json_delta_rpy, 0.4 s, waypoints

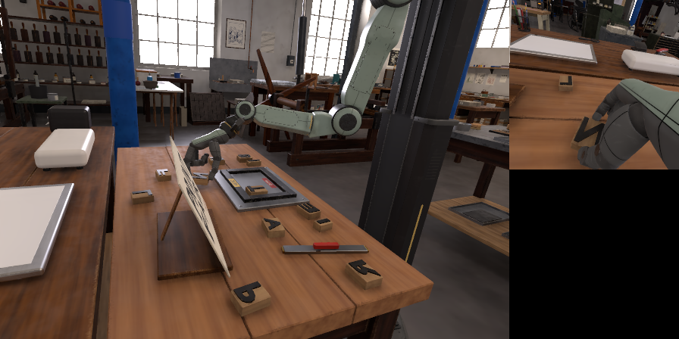R 637 -56 44, 15 38 -91, 96 -26 5, 33, tips 20 20 149, 20 91 150, 8 52 85, -13 49 75. Base. Camera 737 877 403, -28 -90 -34, -96 27 8

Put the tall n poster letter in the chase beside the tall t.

{"arm": {"position": {"x": -56.2, "y": 19.9, "z": 39.4}, "rotation": {"roll": -0.2, "pitch": -0.1, "yaw": 7.9}, "grip": 0.16, "thumb": {"thumb_x": 1.2, "thumb_y": 19.9, "thumb_z": -3.1}, "index": {"index_x": 2.1, "index_y": -19.6, "index_z": -3.0}, "middle": {"middle_x": 0.0, "middle_y": 0.1, "middle_z": -5.7}, "ring": {"ring_x": 0.0, "ring_y": 1.0, "ring_z": -3.9}}}
